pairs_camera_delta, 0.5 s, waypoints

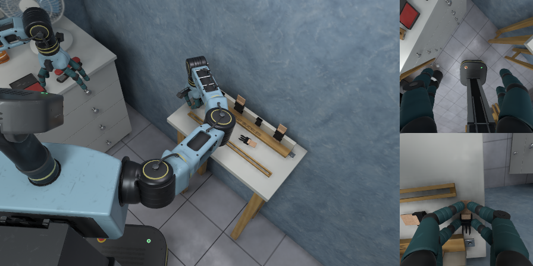R -23 -128 1291, -5 53 85, -67 -65 37, 3, tips 19 -10 129, 19 9 129, -19 16 131, -19 -17 131. L -444 -173 995, -5 53 85, 100 7 2, 112, tips 19 66 131, 19 -66 131, -19 -66 131, -19 66 131. Base. Camera 1043, 5 -53 -85

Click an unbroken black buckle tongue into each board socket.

R: position x=+41 y=-9 z=-54 rotation rx=+9.2 ry=-3.7 rz=-31.2 grip=-3 thumb thumb_x=+0 thumb_y=+25 thumb_z=-15 index index_x=+0 index_y=-35 index_z=-27 middle middle_x=+0 middle_y=-42 middle_z=-30 ring ring_x=+0 ring_y=+43 ring_z=-30 | L: position x=+0 y=+0 z=+0 | base forward=+0 left=+0 turn_left=+0.0
